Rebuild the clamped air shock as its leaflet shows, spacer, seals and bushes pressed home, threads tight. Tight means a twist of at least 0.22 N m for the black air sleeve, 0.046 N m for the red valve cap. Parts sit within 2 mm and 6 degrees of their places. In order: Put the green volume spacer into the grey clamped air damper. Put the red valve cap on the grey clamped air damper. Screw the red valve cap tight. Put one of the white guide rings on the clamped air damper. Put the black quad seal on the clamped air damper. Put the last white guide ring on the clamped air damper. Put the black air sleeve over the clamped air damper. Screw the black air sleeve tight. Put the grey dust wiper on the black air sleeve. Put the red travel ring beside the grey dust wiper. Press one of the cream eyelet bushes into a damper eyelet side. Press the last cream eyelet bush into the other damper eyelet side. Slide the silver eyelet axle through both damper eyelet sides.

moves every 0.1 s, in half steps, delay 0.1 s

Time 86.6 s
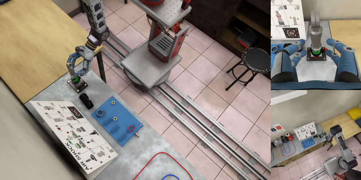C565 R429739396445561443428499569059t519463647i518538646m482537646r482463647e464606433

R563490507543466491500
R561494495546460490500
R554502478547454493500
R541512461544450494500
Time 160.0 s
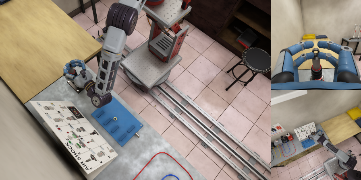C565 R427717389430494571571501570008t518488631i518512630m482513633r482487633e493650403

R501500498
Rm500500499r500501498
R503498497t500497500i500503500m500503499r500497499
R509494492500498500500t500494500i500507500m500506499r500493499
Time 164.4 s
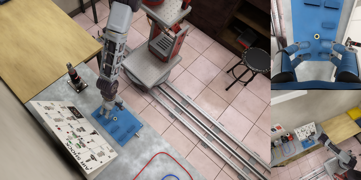C565 R482759341506599486443491418026t518479631i518521631m482521631r482479631e497621405

R526524473518456504500
R525522475513464505500
R524518479508476503500
R520516484502488501500
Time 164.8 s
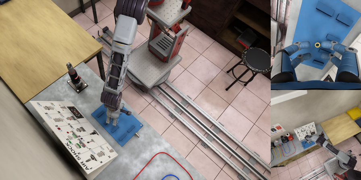C565 R488764336506600499469501405026t518479631i518521631m482521631r482479631e502633401

R512512489
hold
hold
hold
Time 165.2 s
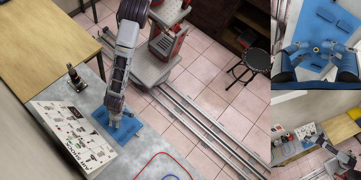C565 R490766334506600499472501404026t518479631i518521631m482521631r482479631e504637400

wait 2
R499508502499490502500
R501518503499480502500
R501526504499474502500
R501530504500474500500
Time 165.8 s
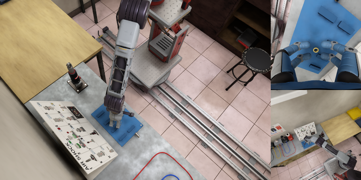C565 R490768335505600499479500402026t518479631i518521631m482521631r482479631e504638400

R499532504500482500500
R499532502500492500500
R499522502
hold
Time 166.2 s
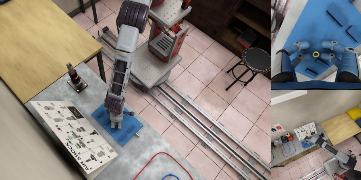C565 R490774335505600500492500400026t518479631i518521631m482521631r482479631e504644399

hold
R500496500
R502490501
R500490500
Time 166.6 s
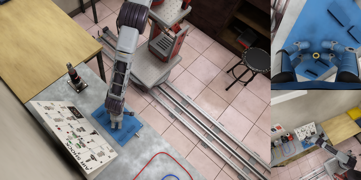C565 R490775335505600500492500400026t518479631i518521631m482521631r482479631e504644399

R501492498
hold
hold
hold
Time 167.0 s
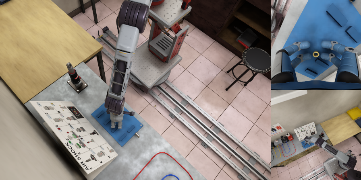C565 R490773335505600500492500400025t518479631i518521631m482521631r482479631e504643399

Rt500503500i500498500m500498500r500502500
Rt500506500i500495500m500495500r500505500
Ri500495500m500495500r500505500
Rt500504500i500495500m500495500r500505500
Rt500502500i500495500m500495500r500505500
Rt500502500
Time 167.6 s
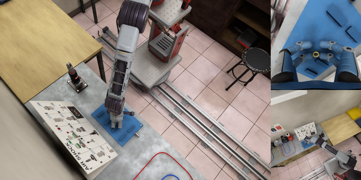C565 R490773335505600500492500400014t518485631i518515631m482515631r482485631e504643399

Rt500498499i500499499m500498499r500502499
Rt500500498i500497498m500495497r500505497
Rt500501498i500496497m500494496r500507496
hold
hold
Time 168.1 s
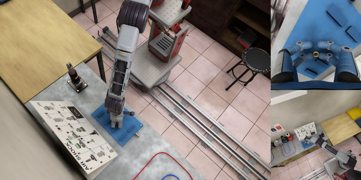C565 R490773335505600500492500400008t518486629i518510628m482515631r482485631e504643399

hold
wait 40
R500484500
R500468500
R500452500
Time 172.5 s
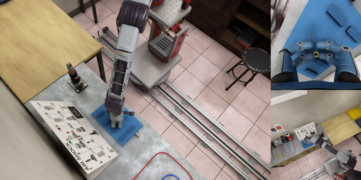C565 R490771335505600499492500400006t518487629i518509628m482515631r482485631e504640400

R499452502
R499466502
R500488500
hold
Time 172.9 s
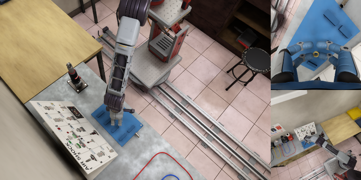C565 R490763335505600499492500400006t518487629i518509628m482515631r482485631e504634400

hold
R494494506494510498500
R485490514491524497500
R476482521485538495500
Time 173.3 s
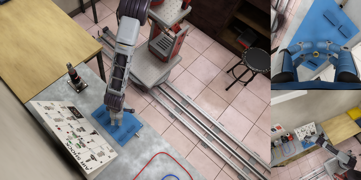C565 R489763336505600497487498401006t518487629i518509628m482515631r482485631e503630401

R475482525483546494500
R471476528482552496500
R471478528482554498500
R469476529481554500500
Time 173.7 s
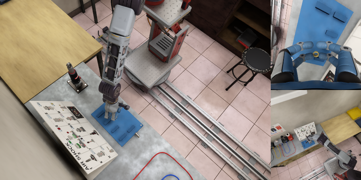C565 R484759340506599485459489409006t518487629i518509628m482515631r482485631e499622405

R469476529481554500500
R471476528482554502500
R471478528484552505500
R474478527482550509500
